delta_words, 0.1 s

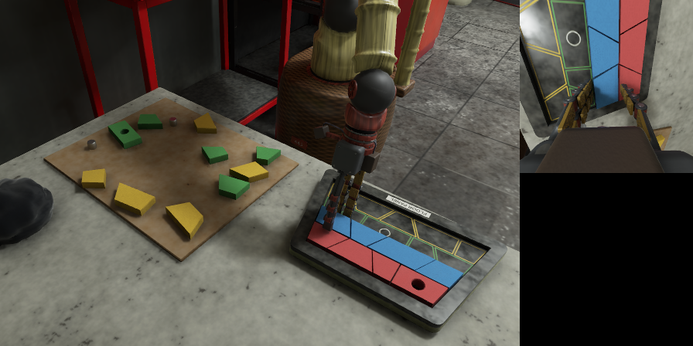R 179 657 654, -13 97 -19, -57 -23 -79, 59. Base. Camera 709, 1 64 77, 100 -2 0

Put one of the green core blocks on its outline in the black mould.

R up 5 B500500500
